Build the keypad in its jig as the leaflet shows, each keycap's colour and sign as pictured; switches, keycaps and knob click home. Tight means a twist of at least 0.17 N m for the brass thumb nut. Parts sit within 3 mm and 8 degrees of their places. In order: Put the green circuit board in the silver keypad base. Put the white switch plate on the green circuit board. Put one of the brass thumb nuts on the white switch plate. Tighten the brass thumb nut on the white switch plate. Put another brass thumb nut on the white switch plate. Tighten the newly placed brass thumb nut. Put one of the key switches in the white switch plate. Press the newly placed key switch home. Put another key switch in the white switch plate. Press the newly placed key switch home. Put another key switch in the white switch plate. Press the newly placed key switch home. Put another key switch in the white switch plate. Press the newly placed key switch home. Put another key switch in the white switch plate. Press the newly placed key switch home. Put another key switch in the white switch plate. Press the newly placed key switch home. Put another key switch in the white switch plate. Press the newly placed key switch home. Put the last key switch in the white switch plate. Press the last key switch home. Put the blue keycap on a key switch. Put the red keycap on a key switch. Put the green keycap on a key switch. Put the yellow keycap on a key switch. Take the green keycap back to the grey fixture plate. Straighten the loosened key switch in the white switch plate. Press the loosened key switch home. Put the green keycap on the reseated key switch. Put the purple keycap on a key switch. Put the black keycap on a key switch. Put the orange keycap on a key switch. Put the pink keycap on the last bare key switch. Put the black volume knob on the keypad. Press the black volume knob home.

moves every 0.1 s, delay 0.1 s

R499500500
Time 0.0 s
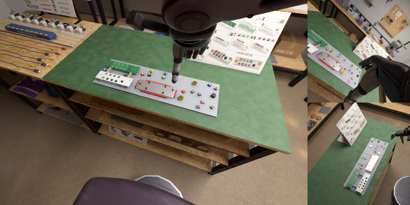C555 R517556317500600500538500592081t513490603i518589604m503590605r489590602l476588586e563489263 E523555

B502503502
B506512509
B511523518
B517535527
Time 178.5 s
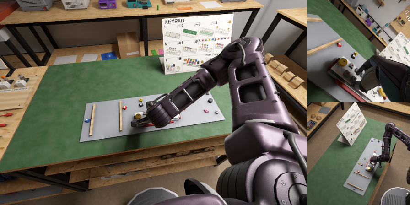C552 R496625330499600505484495599009t513524604i513555605m506538554r491535549l482534545e557551326 E476552

R502498489495500499500m500500504r500500503e499495499
R501502492m499499505r500500503l501499502
R500506496
R501509498m500499503r500500502l500500502
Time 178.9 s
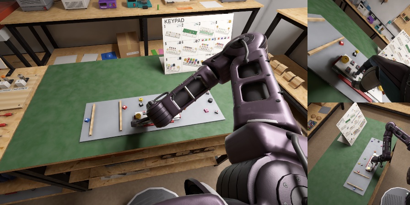C552 R497624327500600499484500599009t513524604i513555605m505537560r492534553l482532548e557549326 E476552

R501511499m500500502
R502513499
R502513499r500499501l500500501
hold
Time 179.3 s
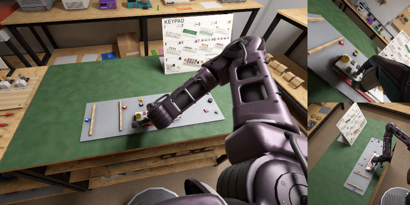C552 R497626328499600502484498599008t513524604i513553604m505537562r492534555l482532549e557550327 E476552

hold
Ri499503502
hold
R501507497t500497500i499507502
R500498497i499508502
R501494498i499508502e499493499
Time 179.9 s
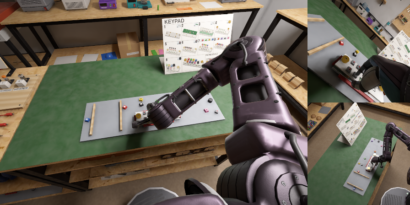C552 R497625328499600502484498599009t512524604i513553605m505537562r492534555l482532550e558550327 E476552

R502492501499501499500i499507501e501491499
R507493501500503500500i500499500e507491498
R515496502500505500500i500497499e515494495
R525498504500507500500e525496491
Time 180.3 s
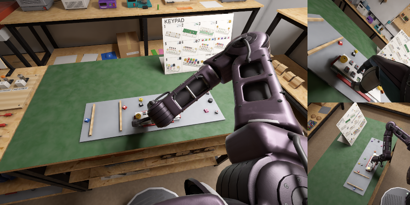C552 R499623327500600500485500599015t512521604i512561606m505537562r492534555l482532550e558548326 E476552

R534499506501509500500i500498499
R544499508501511500500
R552500510501513499500
R558500511501515499500
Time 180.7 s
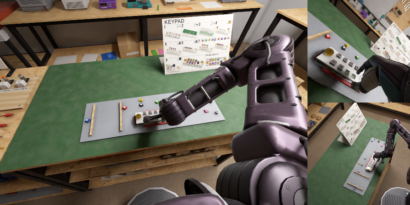C552 R512623330499600501497499600013t512521604i512557605m505537562r492534555l482532550e571548321 E476552

R563501512502517499500e559514453
R565502513502518500500
R567502513502518500500
R565501513501518499500
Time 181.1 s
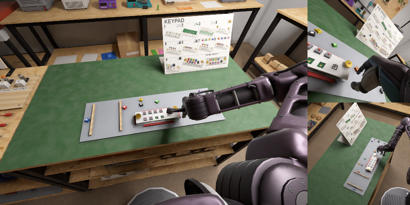C552 R536623335500600502519498598013t512521604i512557605m505537562r492534555l482532550e593552303 E476552

R563503512501517498500e528507455
R557504512501515499500e519503465
R550505511501513499500
R540505509501511499500
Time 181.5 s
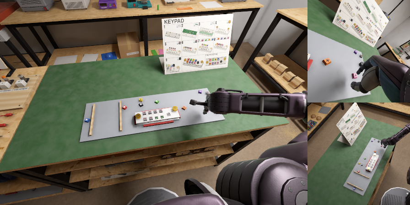C552 R560625340501600503540497592013t512521604i512557605m505537562r492534555l482532550e605556285 E476552

R530505506501509499500
R521507504501506499500
R512509502
R506508501500502499500
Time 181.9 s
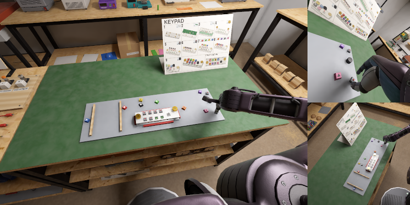C552 R574627343502600504551496586013t512521604i512557605m505537562r492534555l482532550e607556279 E476552

R501504501500501500500
hold
hold
hold
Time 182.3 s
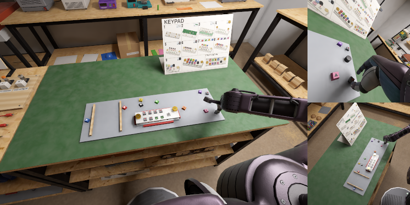C552 R576629344502600504553495585013t512521604i512557605m505537562r492534555l482532550e607556280 E476552

R499505500
R499511500
R499513500
R499511500
R499506500
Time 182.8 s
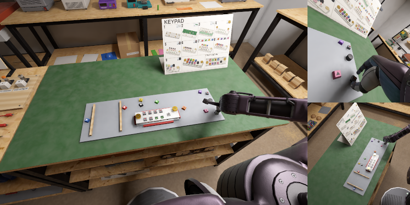C552 R576633344502600504553495585013t512521604i512557605m505537562r492534555l482532550e606556282 E476552

hold
R499500499
hold
hold
Rt500505500i500495500
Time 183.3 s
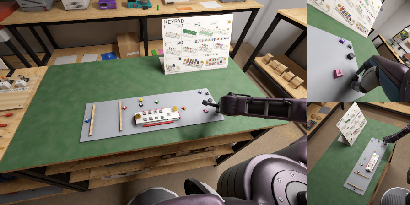C552 R576634344502600504553495585013t512521604i512557605m505537562r492534555l482532550e606556283 E476552

hold
hold
Rt500504500i500495500
Rt500504500i500495500
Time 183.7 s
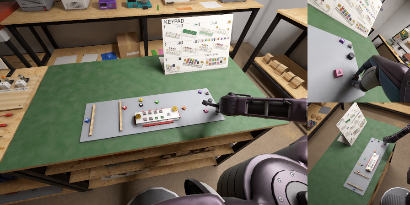C552 R576634344502600504553495585006t512526604i513553605m505537562r492534555l482532550e606556283 E476552

Rt500504500i501495500
Rt500502499i500497499
Rt501507498i501493497m500500498r500501498l500501499
R497497500m500500497r500500497l501500498
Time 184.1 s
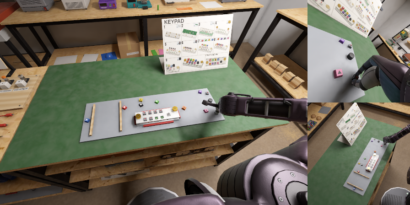C552 R576634344502600504553495585004t512527605i513551606m505537562r492534555l482532550e606556283 E476552

R495492499500499500500t501509498i501492498
R488488498500497500500m500500497r500500498l501500498
R480488496500494500500r500500498l501500498
R469488495500491500500m500500497r500500498
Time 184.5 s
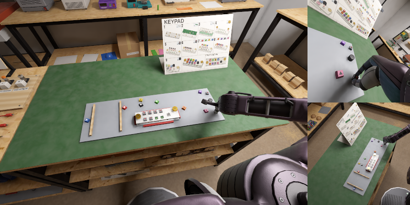C552 R573631343502600504550495586003t513528605i513550606m505537559r492534552l483533547e606556282 E476552

R459489494500489499500t501507498r500500498l500500498
R449489493500486500500
R440490491500483500500m500500498r500501498
R433490490500481500500
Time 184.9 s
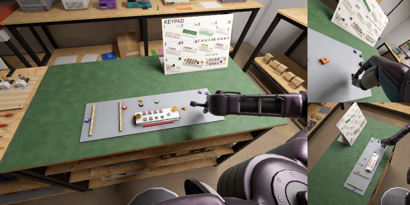C552 R556627341502600505536495593003t513528605i513550606m505537556r492534550l482533545e603555288 E476552

R429490489500480500500
R429491489500480500500m500500499r500501499l500501499
R431492489500480501500e459499543
R436494489500482501500e454492542
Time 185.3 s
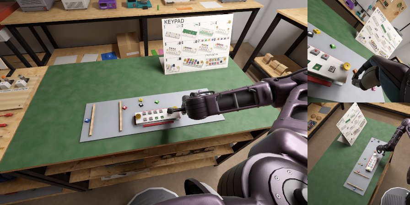C552 R529623336501600505510495599003t513528605i513550606m505537555r492535549l482533545e592555304 E476552

R443496490500484500500e454490537
R452500492500486500500e459494528
R462504494500489500500e468499520
R474508495500493501500
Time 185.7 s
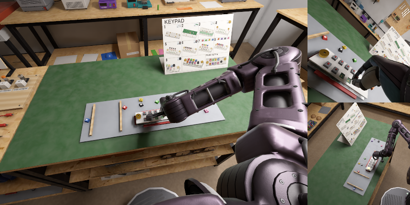C552 R509622333500600505488495599003t513528605i513550606m505537555r492535549l482534544e574553319 E476552

R484511496500495501500
R492510498
R497506499500499500500
hold
